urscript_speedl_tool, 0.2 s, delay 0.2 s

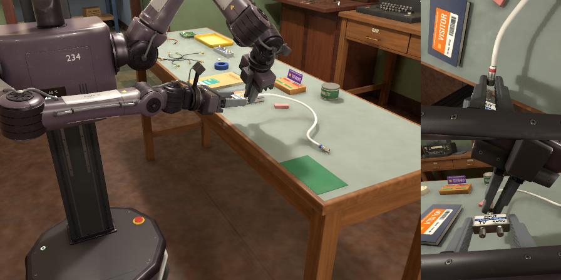R 64 431 1063, 85 22 48, 49 0 -87, 54. L 108 432 1084, -15 90 41, 46 43 -77, 12. Camera 1312, -1 47 88, 100 2 0

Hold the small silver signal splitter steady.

speedl(in_tool([0.000, 0.000, 0.000, 0.00, 0.00, 0.00]), a=5) # right
rq_move(152) # right
speedl(in_tool([-0.021, 0.002, -0.002, 0.00, 0.00, 0.00]), a=5) # left
rq_move(255) # left
